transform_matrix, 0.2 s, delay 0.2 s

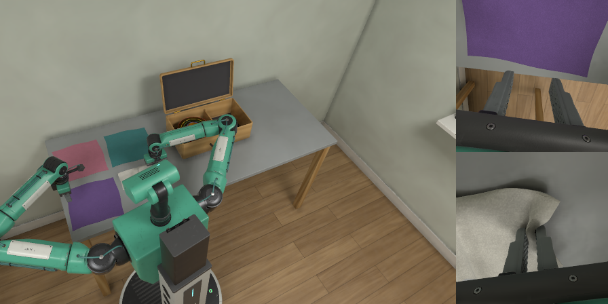R 479 -205 814, 1 1 -100, -13 -99 -1, 11. L 484 241 918, 0 -1 -100, -98 20 0, 44. Base. Camera -577 311 2293, 48 -46 -75, -60 -79 11
right matrix: 0.992 -0.127 0.008 0.479 -0.127 -0.992 0.011 -0.205 0.007 -0.012 -1.000 0.814; gripper: 0.011
left matrix: -0.198 -0.980 0.000 0.484 -0.980 0.198 -0.006 0.241 0.006 -0.002 -1.000 0.918; gripper: 0.044
base: 0.000 0.000 0.000

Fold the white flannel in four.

right matrix: 0.992 -0.125 0.008 0.479 -0.125 -0.992 0.011 -0.199 0.006 -0.012 -1.000 0.826; gripper: 0.005
left matrix: -0.198 -0.980 0.001 0.484 -0.980 0.198 -0.007 0.241 0.006 -0.002 -1.000 0.918
